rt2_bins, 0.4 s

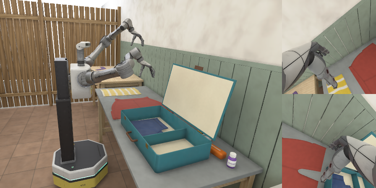R 600 -240 343, 0 0 -100, 98 -17 0, 104, tips 9 -10 133, 25 112 135, 6 113 135, -11 113 131. L 631 125 594, 0 0 -100, -100 0 0, 104, tips 9 10 133, 25 -112 135, 6 -113 135, -11 -113 131. Base. Camera -25 -1741 685, 34 89 -30, 94 -35 5

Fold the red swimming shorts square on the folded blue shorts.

0 141 127 116 128 128 125 50 130 138 128 128 118 128 128 117 128 128 117 128 138 123 92 128 128 128 50 130 118 128 128 138 129 128 139 128 128 139 128 128 128 128
